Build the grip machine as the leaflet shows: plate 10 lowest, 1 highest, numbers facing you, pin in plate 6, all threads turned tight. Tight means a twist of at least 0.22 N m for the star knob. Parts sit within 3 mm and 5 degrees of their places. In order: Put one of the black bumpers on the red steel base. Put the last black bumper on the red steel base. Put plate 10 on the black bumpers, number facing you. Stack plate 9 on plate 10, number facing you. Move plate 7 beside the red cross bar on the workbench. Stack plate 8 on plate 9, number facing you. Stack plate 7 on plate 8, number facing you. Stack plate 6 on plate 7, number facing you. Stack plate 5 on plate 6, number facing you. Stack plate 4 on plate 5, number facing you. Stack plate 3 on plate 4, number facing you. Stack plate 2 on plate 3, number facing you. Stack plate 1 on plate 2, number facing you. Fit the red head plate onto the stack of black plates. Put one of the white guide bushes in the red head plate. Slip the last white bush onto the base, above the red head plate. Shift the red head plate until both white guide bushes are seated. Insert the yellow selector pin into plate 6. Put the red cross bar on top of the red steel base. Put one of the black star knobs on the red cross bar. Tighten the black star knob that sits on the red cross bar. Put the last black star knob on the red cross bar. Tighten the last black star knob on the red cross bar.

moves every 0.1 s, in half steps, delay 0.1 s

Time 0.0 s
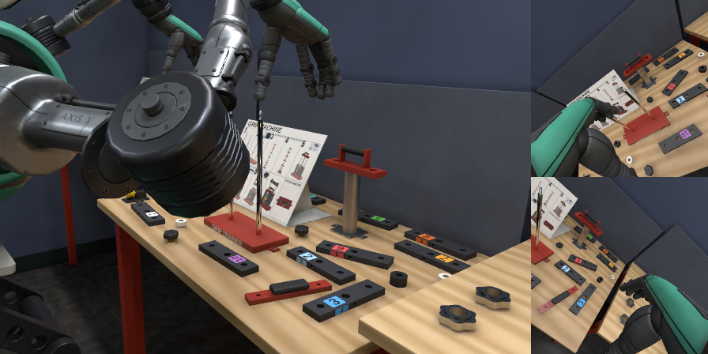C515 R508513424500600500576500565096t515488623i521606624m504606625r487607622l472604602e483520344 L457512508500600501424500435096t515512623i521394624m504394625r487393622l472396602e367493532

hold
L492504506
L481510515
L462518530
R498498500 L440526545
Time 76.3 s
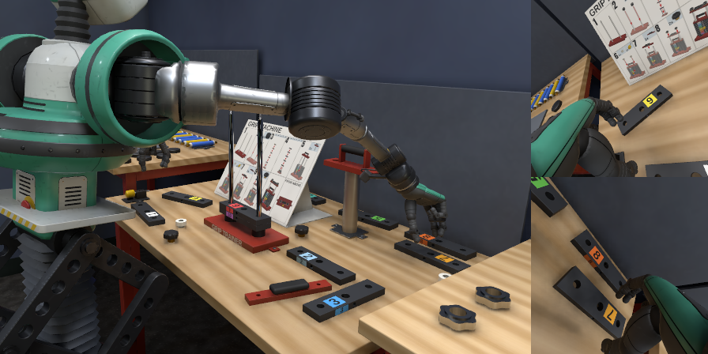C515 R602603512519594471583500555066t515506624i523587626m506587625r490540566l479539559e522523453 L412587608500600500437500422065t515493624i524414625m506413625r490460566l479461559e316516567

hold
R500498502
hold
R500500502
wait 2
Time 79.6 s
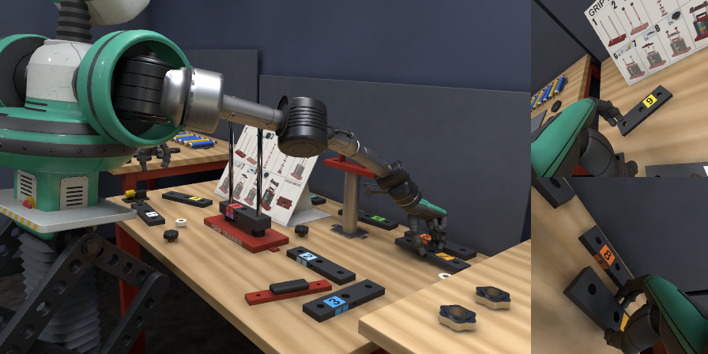C515 R605611515520594472581500558042t516520624i524578626m506576625r490542556l478542551e519530462 L412587608500600500437500422065t515493624i524414625m506413625r490460566l479461559e316516567

R452456497500474500500i498480496r499501499
R434460496500466500500
R411470493500460502500
R397478492500456502500
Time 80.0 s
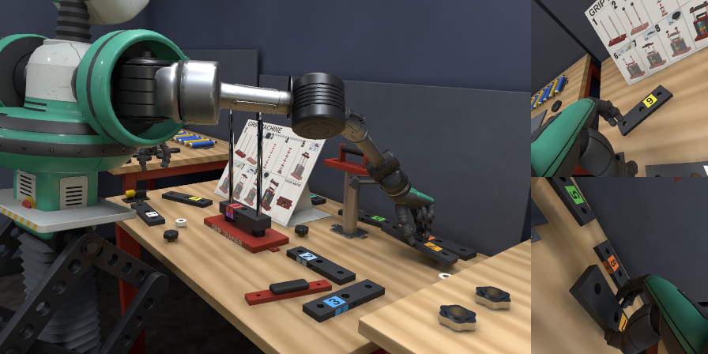C515 R592605514526594477566500575042t516520624i524578626m506576625r490543556l478542550e524519444 L412587608500600500437500422065t515493624i524414625m506413625r490460566l479461559e316516567

R387484488500454502500
R385482484500456500500
R385482480500458500500
R385482476500460502500
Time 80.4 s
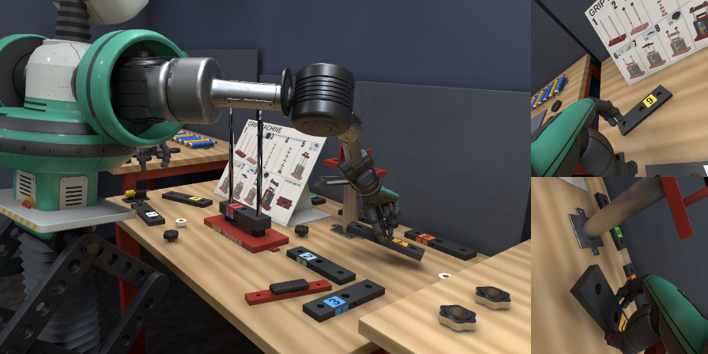C515 R569603511532594486539500592042t516520624i524578626m506576625r490543556l478542550e522517424 L412587608500600500437500422065t515493624i524414625m506413625r490460566l479461559e316516567

R386482472500460502500
R386484468500460502500
R388484466500460502500
R388486462498460500500
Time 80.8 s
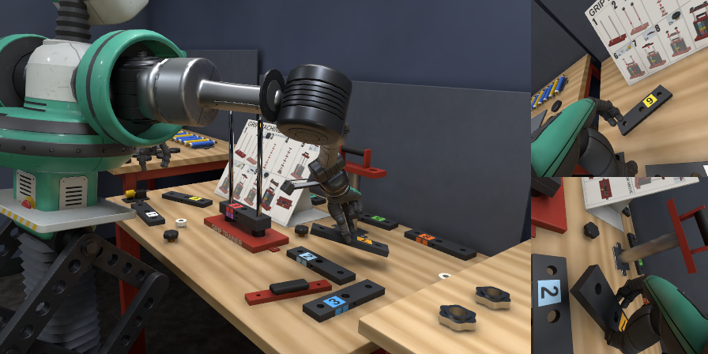C515 R545601505534594496512500599042t516520624i524578626m506576625r490543556l478542550e516518408 L412587608500600500437500422065t515493624i524414625m506413625r490460566l479461559e316516567

R390488458498458500500
R389490456498456502500
R389494456500454502500
R390500458500454502500
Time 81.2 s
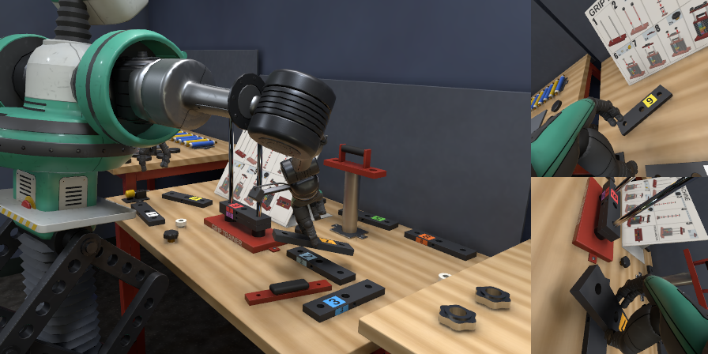C515 R523601496534594506481501598042t516520624i524578626m506576625r490543556l478542550e506519394 L412587608500600500437500422065t515493624i524414625m506413625r490460566l479461559e316516567

R394506464500454500500
R400512469498454500500
R413514477498460502500
R429512486500468502500
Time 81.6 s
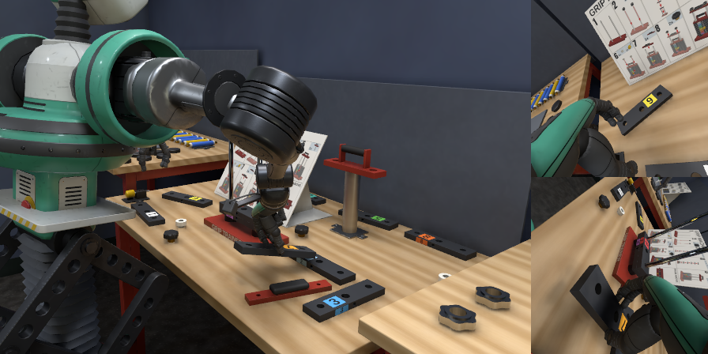C515 R502604490531594515453501588042t516520624i524578626m506576625r490543556l478542550e501518389 L412587608500600500437500422065t515493624i524414625m506413625r490460566l479461559e316516567

R448508493500476502500
R464506496500484500500
R480500499500492500500
hold
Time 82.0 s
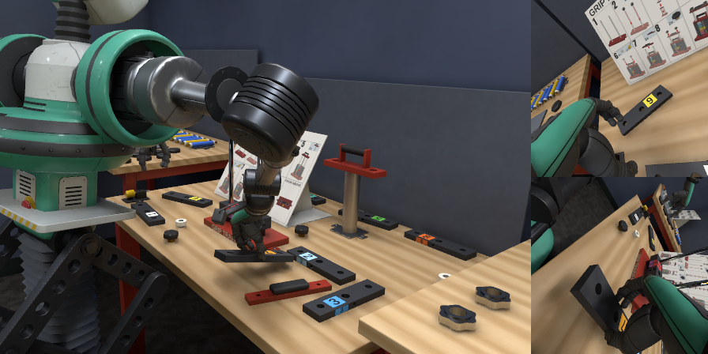C515 R495606489529594519442501582042t516520624i524578626m506576625r490543556l478542550e502518389 L412587608500600500437500422065t515493624i524414625m506413625r490460566l479461559e316516567

hold
hold
hold
hold
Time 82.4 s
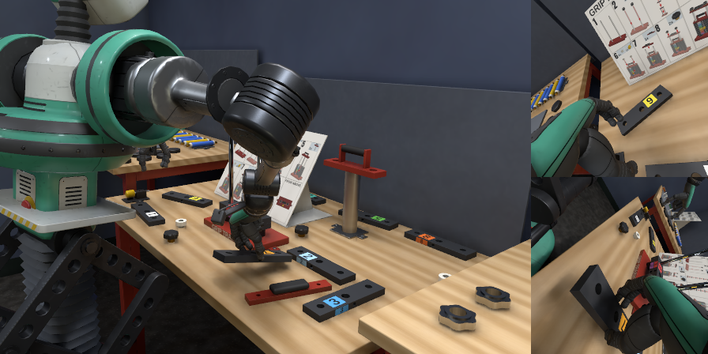C515 R495606489528594519442501581042t516520624i524578626m506576625r490543556l478542550e502518390 L412587608500600500437500422065t515493624i524414625m506413625r490460566l479461559e316516567

R496494498
hold
Rt501534489m500485496
R498494500
hold
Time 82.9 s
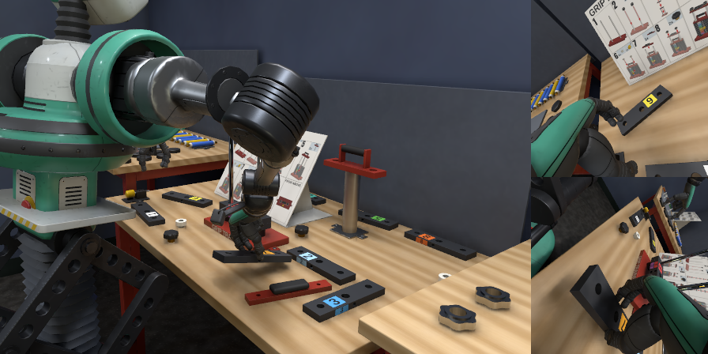C515 R494606489528594519442501581042t515520624i524578626m506576626r490543556l478542550e502518389 L412587608500600500437500422065t515493624i524414625m506413625r490460566l479461559e316516567

R498496500
R498506500
R498518500500500498500
R498532500502500498500
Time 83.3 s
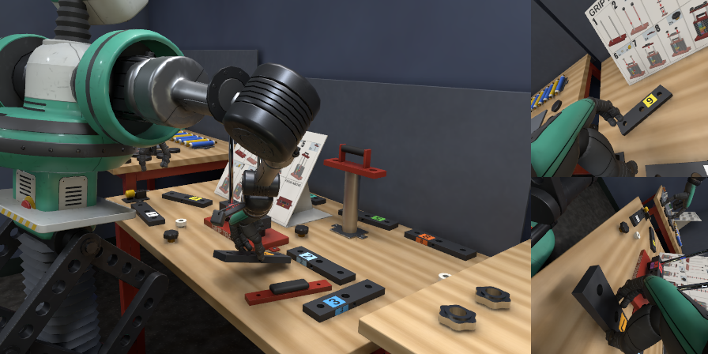C515 R494608489528594519442501581042t514520624i524578626m507576626r490543556l478542550e503518391 L412587608500600500437500422065t515493624i524414625m506413625r490460566l479461559e316516567

R498538502502500496500
R496536502502500498500
R498530502t503526493i498484497m500488496
R498524496t501509498i500495499m500496499
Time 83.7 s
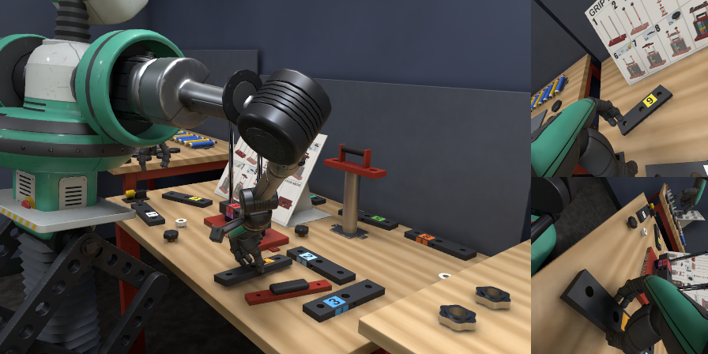C515 R494615491530593521442500581022t514535621i524573625m506571625r490543556l478542550e507520396 L412586608500600500437500422065t515493624i524414625m506413625r490460566l479461559e316516567

R502518494t499477506i502511502m500510503
R504516492t499475507i502513502m500511504
Rt502481504i501509501m500507501
Ri501509500m500504500
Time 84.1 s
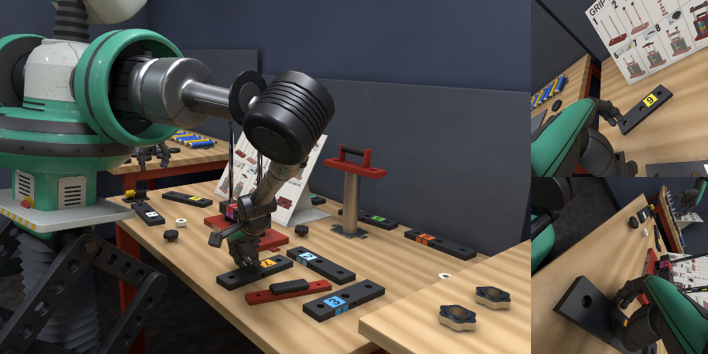C515 R493617491530593521442500581028t511532622i524574625m506577626r490543556l478542550e508520397 L411587608500600500437500422065t515493624i524414625m506413625r490460566l479461559e316516567

Rt503479502i501512501m500506500r500499502l500499501
Rt505471501i500519500m500510500r501497503l501497503
Rt506470500i500519499m500507499r500499506l500499504
Rt507473499i500518498m500503499r500499504l501499503
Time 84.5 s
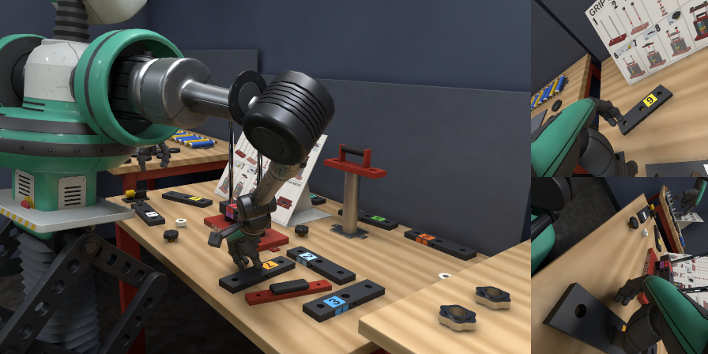C515 R493617491530593521442500581054t512517624i523586626m506586626r490540558l478540553e508520397 L411587608500600500437500422065t515493624i524414625m506413625r490460566l479461559e316516567

Rt507477499i500509499l501500505
Rt507483498r500500502
Ri501500500r500500502l500500504
Rt505492498i501498500r500500502l500500502
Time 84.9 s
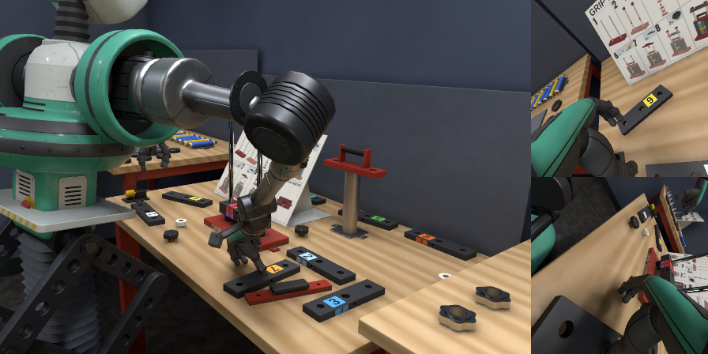C515 R493617491530593521441500581079t516499624i523598624m506587625r490540562l479539558e508520397 L412587608500600500437500422065t515493624i524414625m506413625r490460566l479461559e316516567

Rt504496499i502496501r500500502
R502500492t504499499i502494501r500500502
R499490488t503502500i502493501r500500502
R497472488496504500500t502504500i501492501
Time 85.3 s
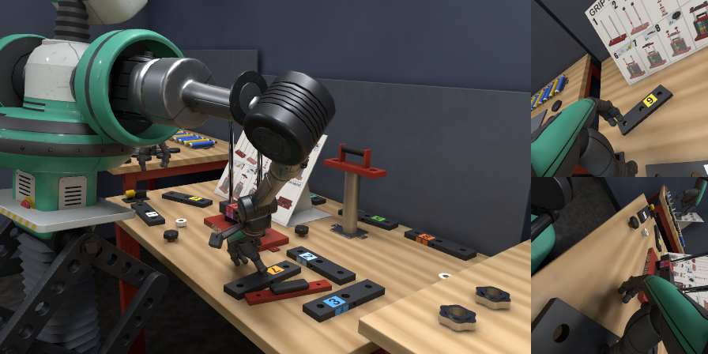C515 R494617491529593521442500581078t517498623i524596625m506587625r490540565l479539559e507520396 L412587608500600500437500422065t515493624i524414625m506413625r490460566l479461559e316516567

R497450488496506500500t502506500i500495501
R514436493494512504500t500505500i499496500
R540434500491522513500t497505501i499497500
R566436504489532521500i499497500
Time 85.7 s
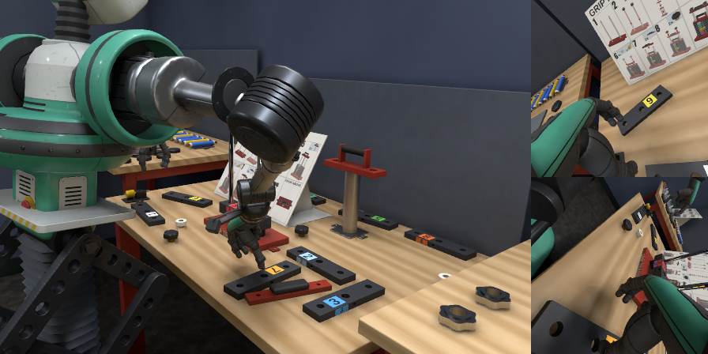C515 R495606489529594516447501585068t518504623i524588625m506587625r490540566l479539559e501517389 L412586608500600500437500422065t515493624i524414625m506413625r490460566l479461559e316516567

R589440509487540527500
R599442511490546529500i500499500
R597444511492546531500
R581452508493538526500
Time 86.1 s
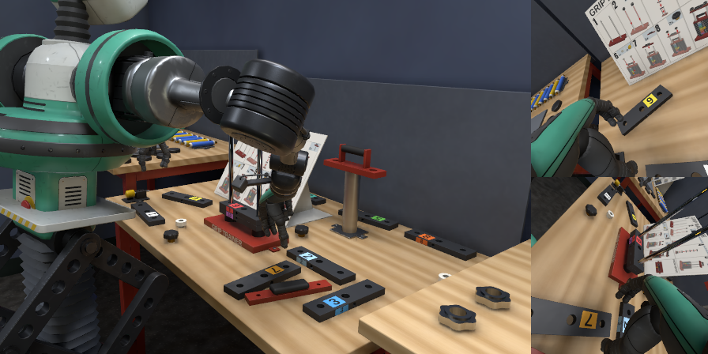C515 R513594490512599503473501596065t516506624i524586625m506587625r490540566l479539559e502516389 L412587608500600500437500422065t515493624i524414625m506413625r490460566l479461559e316516567

R558464505497526518500
R534480502499516510500
R514492501
hold
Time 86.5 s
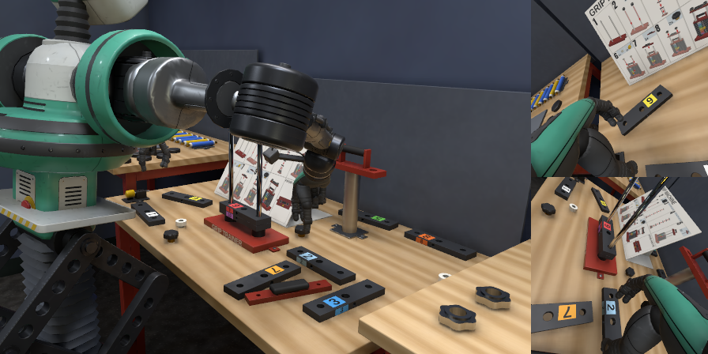C515 R523588490500600500490500599065t516507624i524586625m506587625r490540566l479539559e503516391 L412587608500600500437500422065t515493624i524414625m506413625r490460566l479461559e316516567

hold
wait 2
R502500498
hold
hold
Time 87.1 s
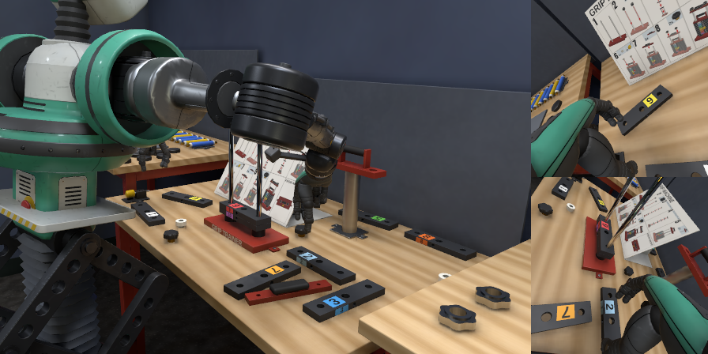C515 R523588490500600500490500599065t516507624i524586625m506587625r490540566l479539559e503516390 L412587608500600500437500422065t515493624i524414625m506413625r490460566l479461559e316516567

hold
R500506500 L500506500
R500520500498500502500e506500508 L500520500e500526500
R500538500e509510510 L500538500e498550500
R498554500e507524512 L498556500498500502500e498564500
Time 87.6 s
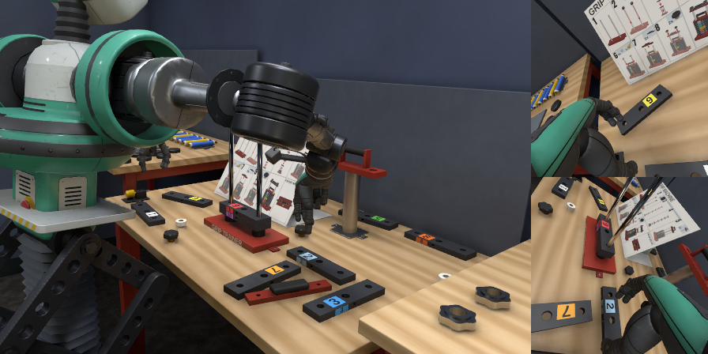C515 R523591490499600499490501599065t516507624i524586625m506587625r490540566l479539559e504517392 L412590608500600500437500422065t515493624i524414625m506413625r490460566l479461559e316521567

R502552504e505524510 L502554502e498560502
R498552500e505522512 L500552500e498554502
R498542498e503518510 L498540500e498548500
R500526500e498510506 L500522500502500498500e496536498
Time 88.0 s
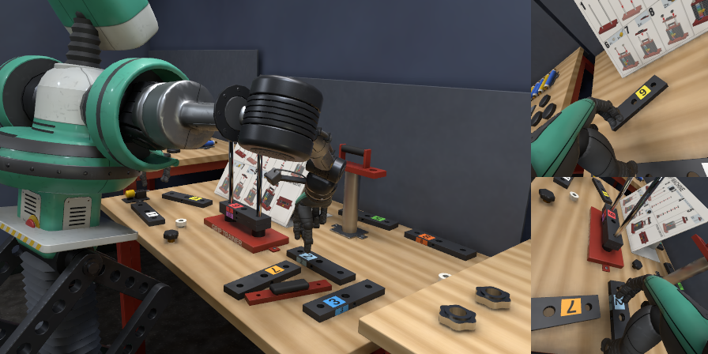C515 R523602490499600498490502599065t516507624i524586625m506587625r490540566l479539559e505522394 L412601608499600500437499422065t515493624i524414625m506413625r490460566l479461559e316533567

R500508500502500498500e496496504 Le494516498
Re498490502 L500498500
hold
hold
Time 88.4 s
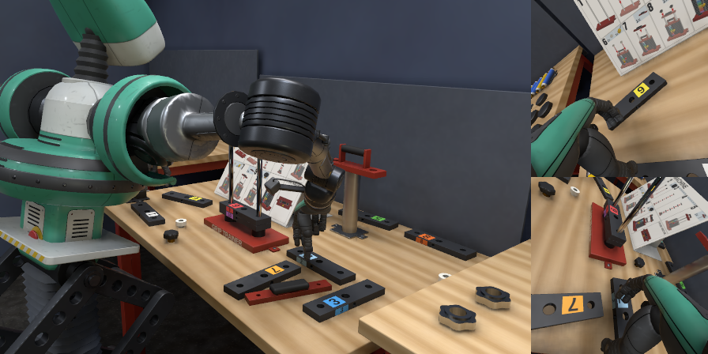C515 R523604490500600499490501600065t516507624i524586625m506587625r490540566l479539559e505521395 L412603608500600501437500422065t515493624i524414625m506413625r490460566l479461559e315535567

hold
Rt500501501i500501500
R500500500t515508502i501510499m500504501r500500501
Rt543532494i502528494m500517501r500500517l500499506
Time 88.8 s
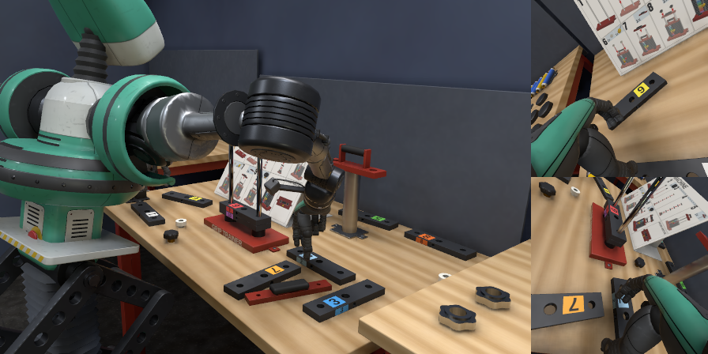C515 R524604490500600499490501600065t516507625i524587625m506587625r490540566l479539559e505521395 L412603608500600500437500422065t515493624i524414625m506413625r490460566l479461559e315535567

Rt553556477i502544482m499539496r496527548l496507530
Rt535571460i502540477m498554481r493579545l487542544
Rt498566456i501525481m498545477r493597513l477574522
Rt484541472i501512489r497573482l485569496
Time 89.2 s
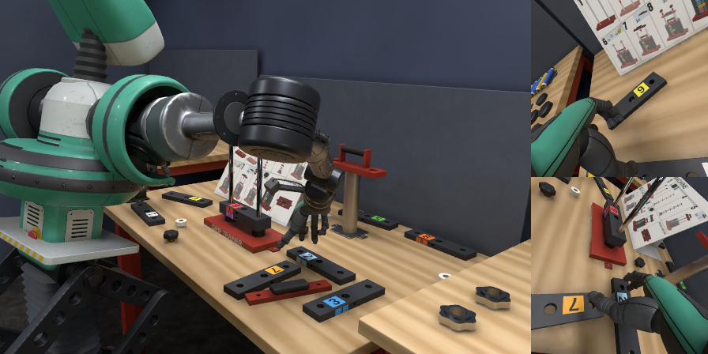C515 R524604490500600499490501600048t576573594i526635606m505638615r484593621l467563603e505521395 L412603608500600500437500422065t515493624i524414625m506413625r490460566l479461559e315535567

Rt487517489i500505495m500505495r500522488l494533488
Rt494502500i496492508m500494505r500503498l499511493
Rt496487509i490462526m499455521r501475514l500496504
Rt489472512i491429528m500410504r504432511l508462513
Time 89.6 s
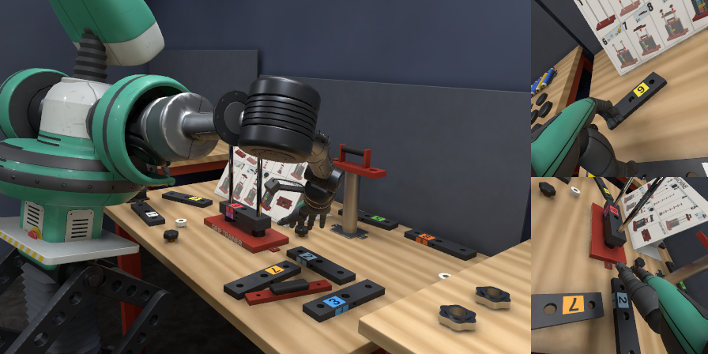C515 R524604490500600499490501600025t558600578i524636605m504645609r483636606l457617592e505521395 L412603608500600500437500422065t515493624i524414625m506413625r490460566l479461559e316535567

Rt478460507i495426515m502408465r506410475l517428494
Rt469460496i500446500m502446452r505435450l517436466
Rt477473493i501475496m502485469r503475457l504465460
Rt488486494i501491498r501496483
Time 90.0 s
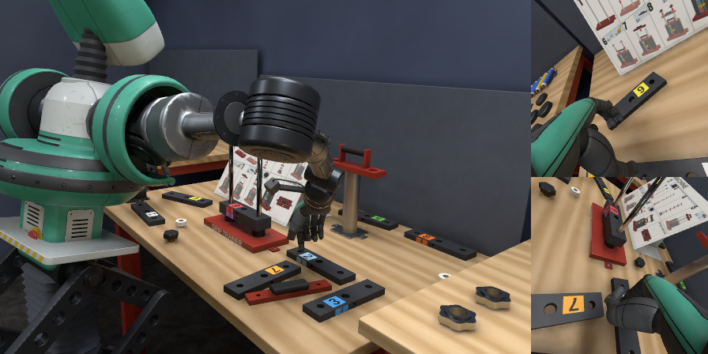C515 R523604490500600499490501600000t531556585i517554626m506545581r489541578l473540577e505521395 L412603608500600500437500422065t515493624i524414625m506413625r490460566l479461559e316535567

Rt496495498m500499495r501499494l503500491
R502500502t498498499i500496499r500500496l502500495
R514500507502506498500t498498499m500500498l501501497
R533500514504512496500
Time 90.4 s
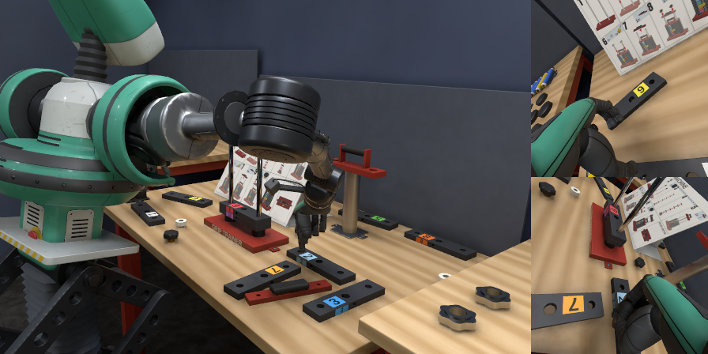C515 R524604491500600499491501600000t523546581i517550625m506544574r490540567l478538561e505521395 L412603608500600500437500422065t515493624i524414625m506413625r490460566l479461559e316535567

R562500527508520492500t499499499
R586500537509528485500
R601500545511532483500
R607500548511534481500
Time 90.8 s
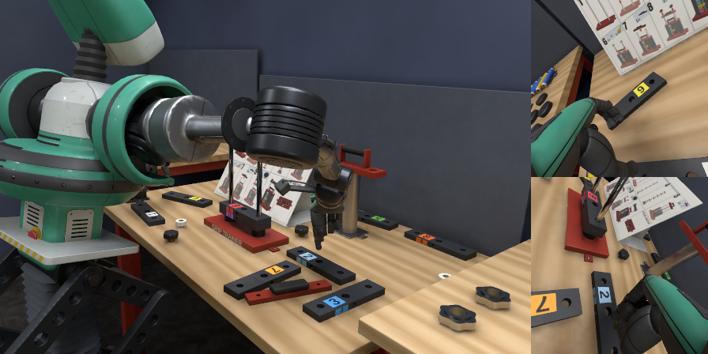C515 R538604497507600504507496600000t522545580i517548625m506544574r490540566l478539560e510526399 L412603608500600500437500422065t515493624i524414625m506413625r490460566l479461559e316535567

R611500550509536479500
R611500550509538479500
R611500550509536477500
R609500550507536478500
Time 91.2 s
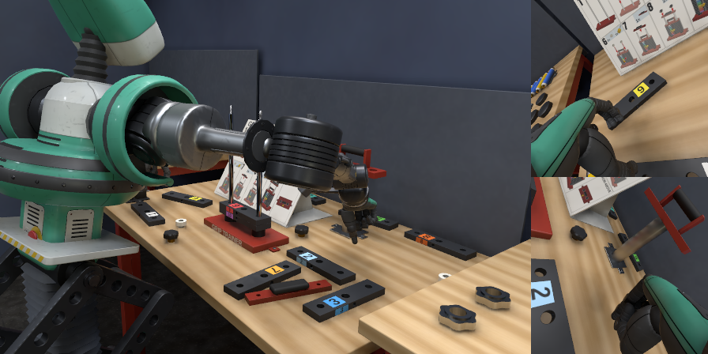C515 R562605507521598506530487594000t521545580i517548625m506544574r490540566l478539560e516538407 L412603608500600500437500422065t515493624i524414625m506413625r490460566l479461559e316535567

R609500552505536476500
R609500552503538476500
R609500550503538476500e521560587
R609502550501536478500
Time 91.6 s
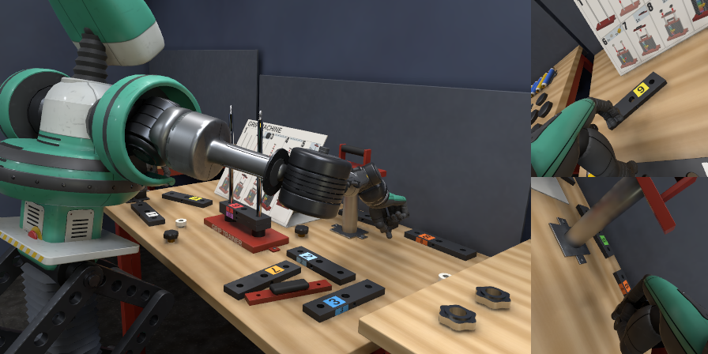C515 R585605518536593501551479584000t521545580i517548625m506544574r490540566l478539560e521551423 L412603608500600500437500422065t515493624i524414625m506413625r490460566l479461559e316535567

R605502550499534478500
R595502547499532478500
R572500536497524482500
R547500523497516488500
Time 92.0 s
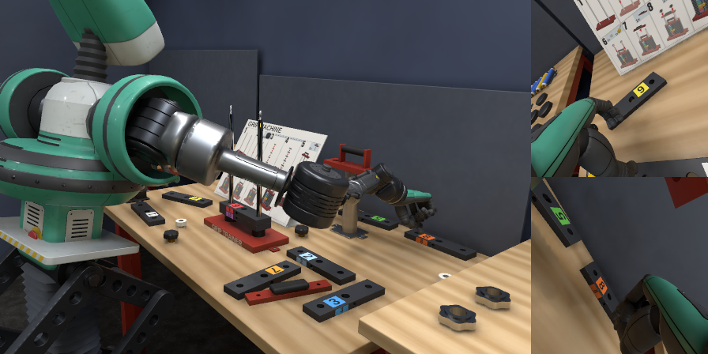C515 R607605527547588491565472570000t521545580i517548625m506544574r490540566l478539560e522560444 L412603608500600500437500422065t515493624i524414625m506413625r490460566l479461559e316535567

R525498511500510492500
hold
hold
hold
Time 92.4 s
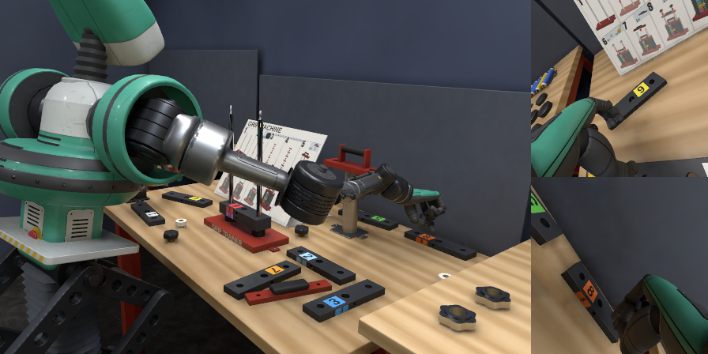C515 R611605529550586488568469566000t521545580i517548625m506544574r490540566l478539560e522560449 L412603608500600500437500422065t515493624i524414625m506413625r490460566l479461559e316535567

hold
hold
R500498500
R500498502
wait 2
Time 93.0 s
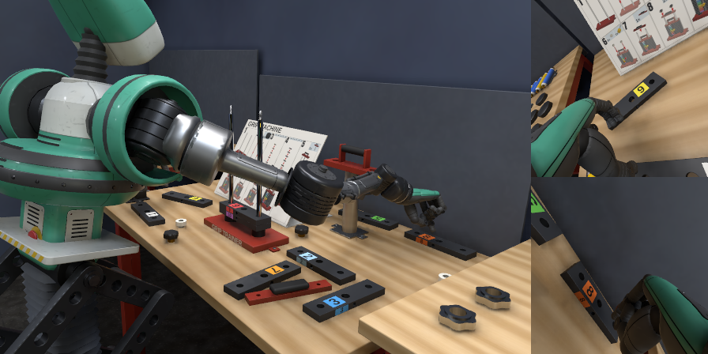C515 R611604529551585488568469566000t521545580i517548625m506544574r490540566l478539560e522560449 L412603608500600500437500422065t515493624i524414625m506413625r490460566l479461559e316535567

hold
R504504504
R511510511
R519520521
R525526525498500500500
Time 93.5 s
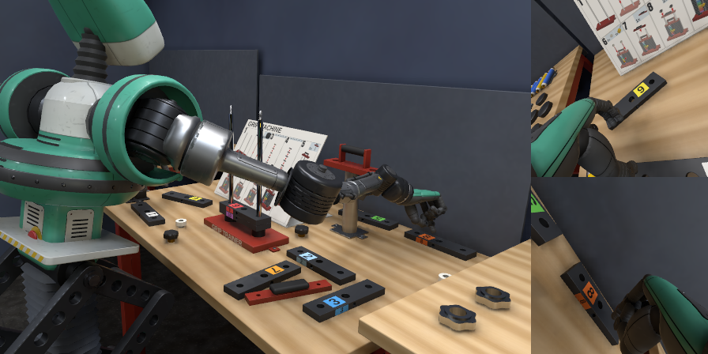C515 R613606531551585488568469566000t521545580i517548625m506544574r490540566l478539560e521561454 L412603608500600500437500422065t515493624i524414625m506413625r490460566l479461559e316535567

R523528523
R515528515500500498500
R508526508
R502522502
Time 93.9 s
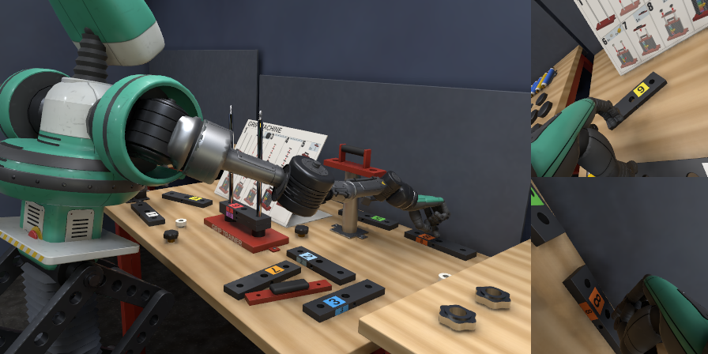C515 R617612535551585487568469566000t521545580i517548625m506544574r490540566l478539560e519562465 L412603608500600500437500422065t515493624i524414625m506413625r490460566l479461559e316535567

R500518500
R500516496
R497516490
R497514480
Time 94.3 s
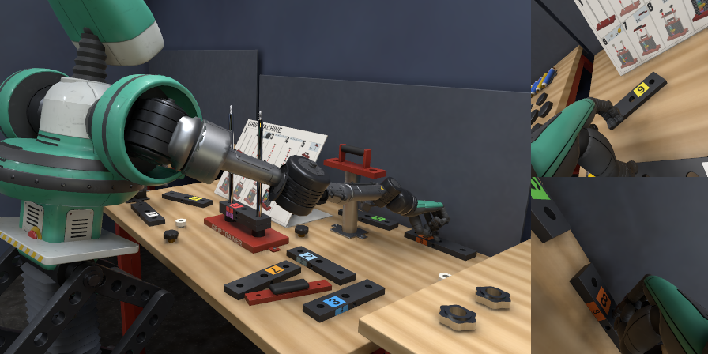C515 R618614535552585488568468566000t521545580i517550625m506544574r490540566l478539560e519562465 L411603608500600500437500422065t515493624i524414625m506413625r490460566l479461559e316535567

R498514464i501497499
R497514446
R496512434
R496514426i500493498e510496423
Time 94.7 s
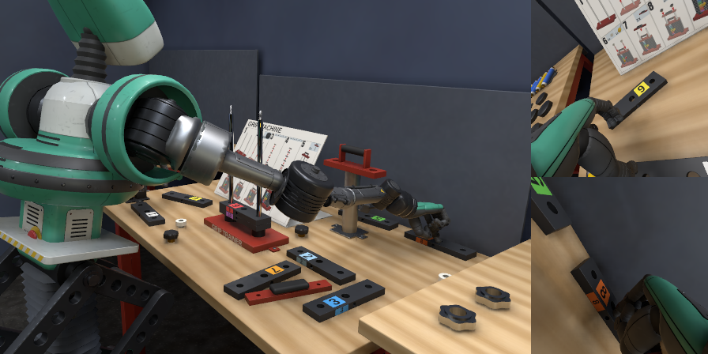C515 R616614530552585489567467567000t521545580i516557627m506544574r490540566l478539560e520564454 L411603608500600500437500422065t515493624i524414625m506413625r490460566l479461559e315535567

R498514424i501489497
R495512438i501490497
R496496462i501495498
R495484480i500499500
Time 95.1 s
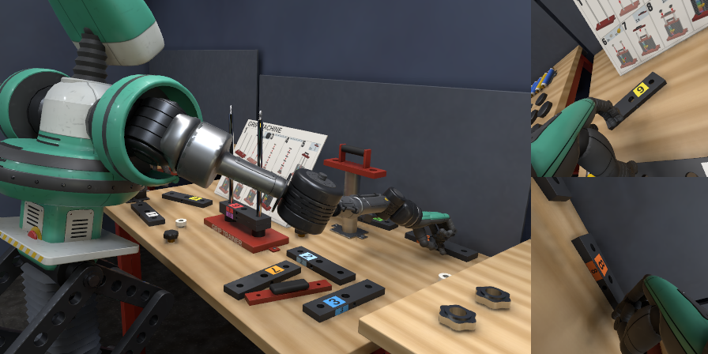C515 R615616516551585488568469566000t521545580i517547624m506544574r490540566l478539560e521562440 L412603608500600500437500423065t515493624i524414625m506413625r490460566l479461559e316535567

R498474494
R500462500
R502450502i500501500
R500446500
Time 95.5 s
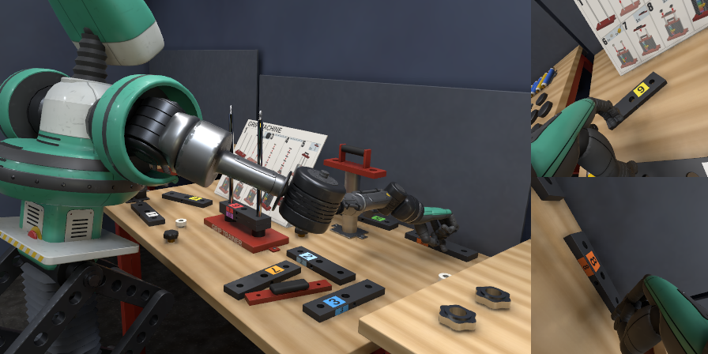C515 R614610515551585487568469566000t521545580i517547624m506544574r490540566l478539560e522559438 L412603608500600500437500422065t515493624i524414625m506413625r490460566l479461559e316535567

R500452496
R500466496i500499500
R500482498i500498500
Ri500499500
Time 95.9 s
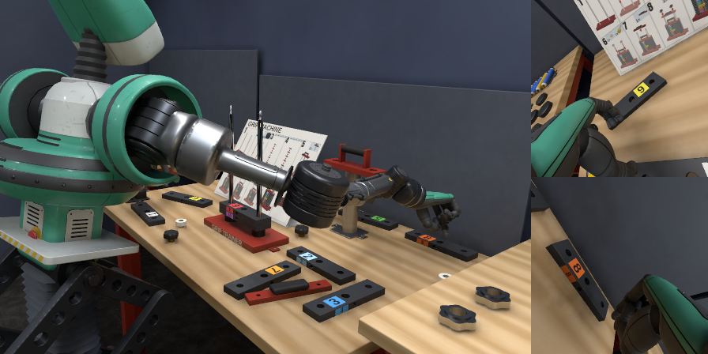C515 R614601514551585487568469566000t521545580i517548624m506544574r490540566l478539560e523557436 L412603608500600500437500422065t515493624i524414625m506413625r490460566l479461559e316535567

Ri500501500
hold
R500498500
R498496498504500502500
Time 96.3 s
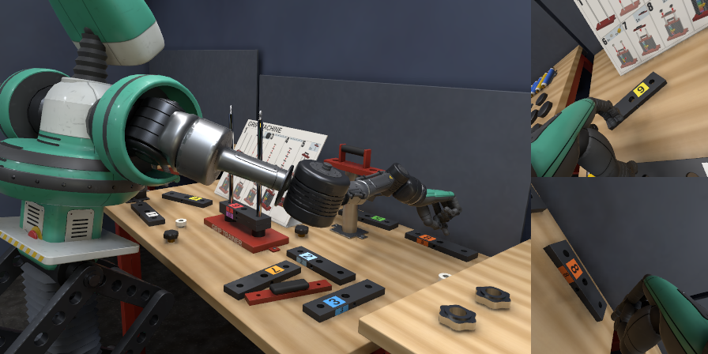C515 R614601514551585487568469566000t521544580i518546624m506544574r490540566l478539560e523557436 L412603608500600500437500422065t515493624i524414625m506413625r490460566l479461559e316535567

R496494498508500506500
R494498502519500513500
R495506510529500520500
R499516526537500526500i500502501
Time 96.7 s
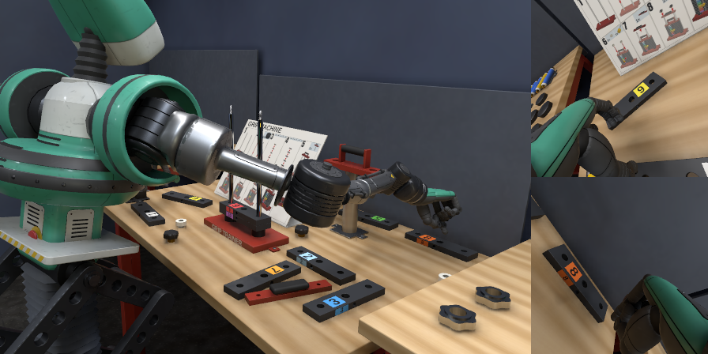C515 R613600515545589496570467563000t521544580i518546624m506544574r490540566l478539560e523556434 L412603608500600500437500422065t515493624i524414625m506413625r490460566l479461559e316535567

R504522544538500528500
R507520546529500522500
R504516536519500513500 L500500500
R503506520510500505500
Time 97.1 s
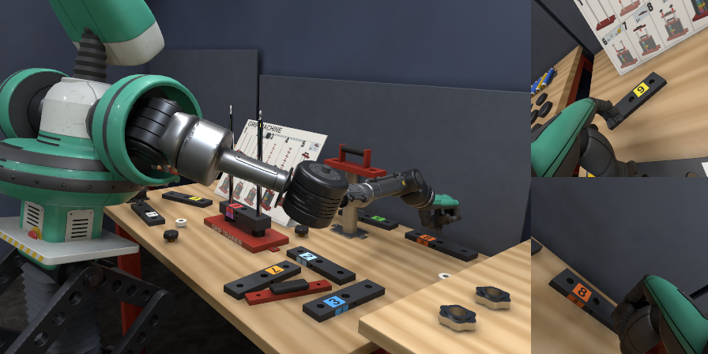C515 R614604524529594517576466556000t521544580i518548625m506544574r490540566l478539560e523559442 L412603608500600500437500422065t515493624i524414625m506413625r490460566l479461559e316535567

hold
hold
hold
R502506506
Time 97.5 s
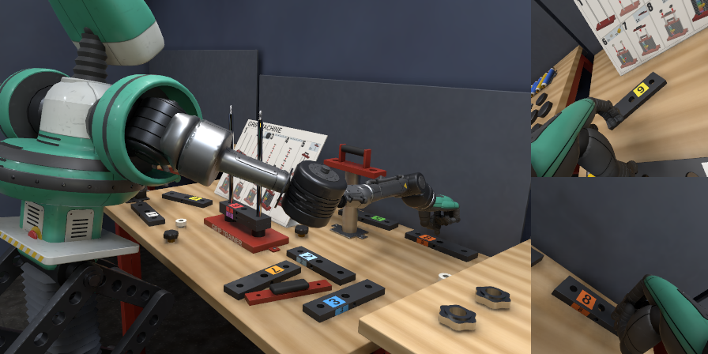C515 R614605526528594520576465555000t521544580i518548625m506544574r490540566l478539560e523559442 L412603608500600500437500422065t515493624i524414625m506413625r490460566l479461559e316535567

R507512514
R513518525
R518522531
R516526529498500500500
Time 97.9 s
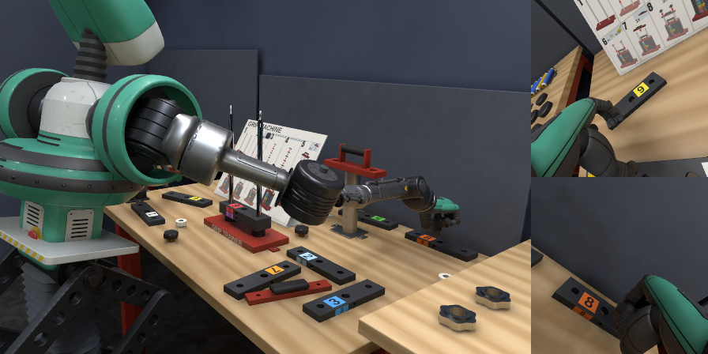C515 R617608530528594520576465555000t521544580i518548625m506544574r490540566l478539560e522560451 L412603608500600500437500422065t515493624i524414625m506413625r490460566l479461559e316535567

R509526520
R505522510500500500500
R502522502
R502518498
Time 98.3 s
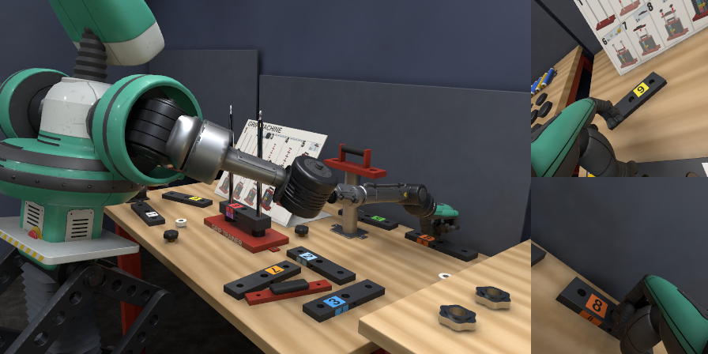C515 R618613533528594520576466555000t521544580i518548625m506544574r490540566l478539560e521561459 L412603608500600500437500422065t515493624i524414625m506413625r490460566l479461559e316535567

R498516496
R497516488i499500500
R499516478
R498516462e507502452
